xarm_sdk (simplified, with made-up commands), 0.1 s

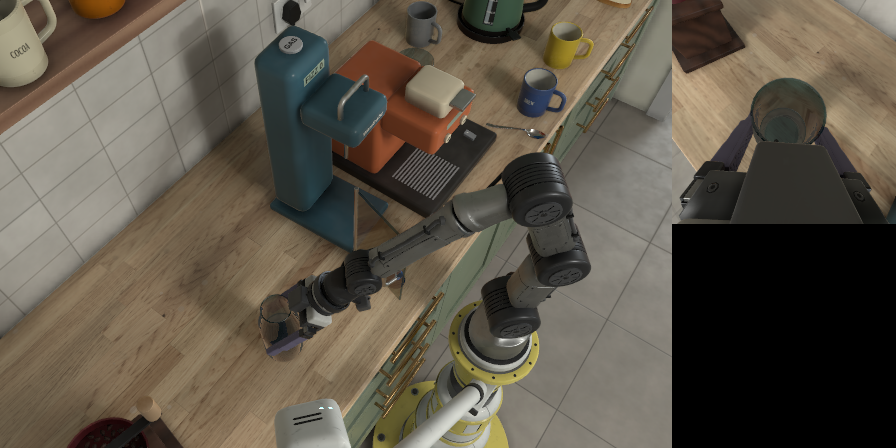R 309 290 93, 48 45 -76, 68 -73 0, 72. Camera -77 564 1109, 36 -42 -83, -78 -63 -1
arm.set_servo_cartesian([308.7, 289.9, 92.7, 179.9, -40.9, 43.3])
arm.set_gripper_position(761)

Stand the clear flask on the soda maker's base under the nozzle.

arm.set_servo_cartesian([308.6, 289.9, 111.7, 179.9, -41.1, 43.3])
arm.set_gripper_position(425)
